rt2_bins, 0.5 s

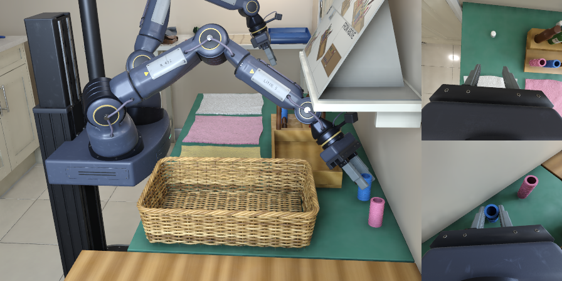R 754 -318 51, 63 -38 -68, -52 -85 0, 30. L 522 433 175, 42 0 -91, 0 -100 0, 49. Base. Camera 523 -1398 611, -13 91 -39, 99 12 -4

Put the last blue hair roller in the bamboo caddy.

0 107 134 162 119 114 135 194 128 128 128 128 128 128 141 128 128 128
